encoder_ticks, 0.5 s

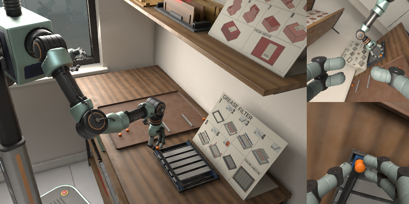R joints -6 45 91 42 -82 -4, 404 -491 50, 5 -4 -100, 99 9 5, 17, tips 0 -18 145, 12 16 146, -12 17 146. L joints -12 14 122 100 -80 -32, 354 46 324, 5 -100 -1, -63 -2 -78, 33, tips 0 26 129, 12 -24 130, -12 -24 130. Torso joints 873. Base. Camera -359 -1225 974, 60 60 -53, 72 -69 2
1983,2558,3084,2530,1116,2001,17,0,-18,145,12,16,146,-12,17,146,1911,2208,3437,3188,1139,1687,33,0,26,129,12,-24,130,-12,-24,130,873,0,0,2048

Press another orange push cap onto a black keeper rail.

1946,2479,3265,2427,1019,1970,19,0,-19,145,12,18,147,-12,17,146,1911,2210,3436,3190,1139,1686,33,0,26,129,12,-24,130,-12,-24,130,873,0,0,2048
